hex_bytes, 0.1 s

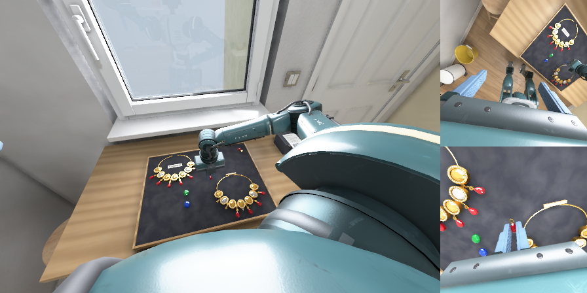R -41 536 371, 0 100 1, 97 0 23, 12. L -344 127 100, 0 100 0, 77 0 64, 110. Base. Head -39 44. Camera 1403, 0 69 72, 100 0 0

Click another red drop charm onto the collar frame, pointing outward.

6BC87A8078047F3995FFF800800800800800800000800800800800800
